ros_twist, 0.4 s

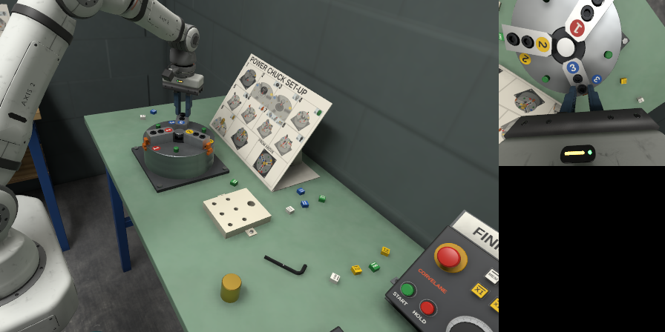R 599 274 996, 0 0 -100, -63 78 0, 21. Base. Camera 146 -556 1474, 55 60 -58, 79 -61 12

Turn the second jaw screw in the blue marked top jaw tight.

twist: {linear: {x: -0.001, y: -0.003, z: 0.016}, angular: {x: 0.00, y: 0.00, z: 0.24}}
gripper: {position: 0.021}
cmd_vel: {linear: {x: 0.000, y: 0.000}, angular: {z: 0.000}}
